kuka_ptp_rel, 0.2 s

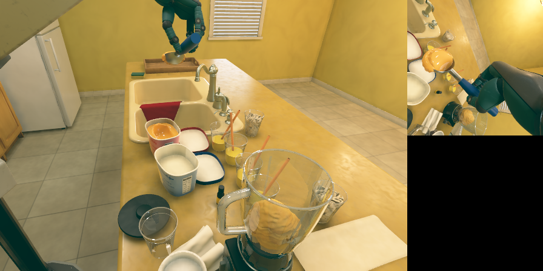R joints -54 122 220 -16 -85 -18, 505 537 1370, 32 -27 -91, 51 86 -7, 17, tips 15 29 122, 20 60 122, 4 60 123, -13 58 120, -28 57 107. Torso joints 701. Camera 818 62 1480, -40 74 -54, 87 49 3

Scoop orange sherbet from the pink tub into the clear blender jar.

PTP_REL {A1 4.29, A2 -0.59, A3 4.6, A4 1.88, A5 1.14, A6 -2.75}
GRIP(1.6)
